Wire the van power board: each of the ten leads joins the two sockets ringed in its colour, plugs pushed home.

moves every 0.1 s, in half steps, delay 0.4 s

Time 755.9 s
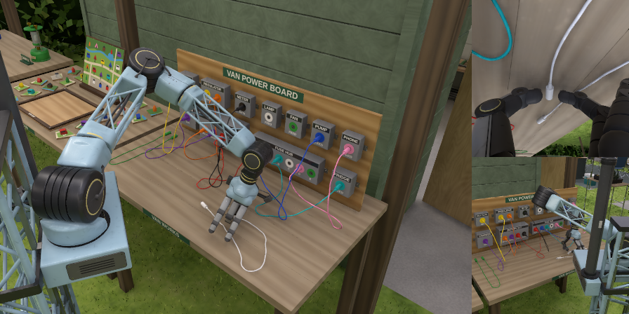C533 R502744525471596505463493407026t500474658i530625657m500524660r470624657e430622564

hold
Rt500502501m500497500
Rt500503501m500495500
hold
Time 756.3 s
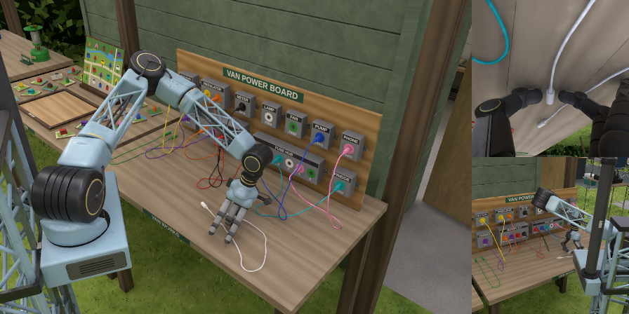C533 R502746526471596505463494407026t500475657i530625657m500524660r470624657e430625564

Rt500503501m500495500
Rt500503501m500495500
Rt500503501m500495500
Rt500503500m500495500
Rt500503500m500495500
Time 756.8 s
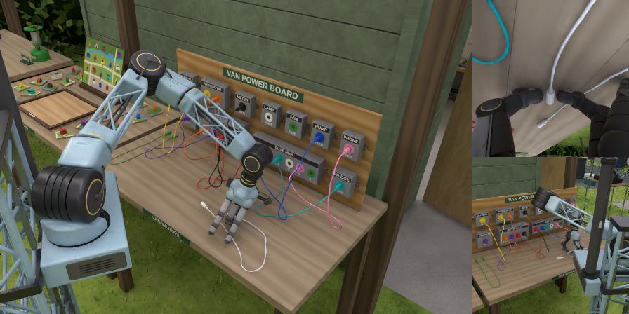C533 R502746526471596505463494407020t500476657i530625657m500520660r470624657e430625564

Rt500504501m500495500
Rt500500501m500498499r500500501
Rt500502499i500497503m500494496r500495504
Rt500504497i500493506m500490493r500493506
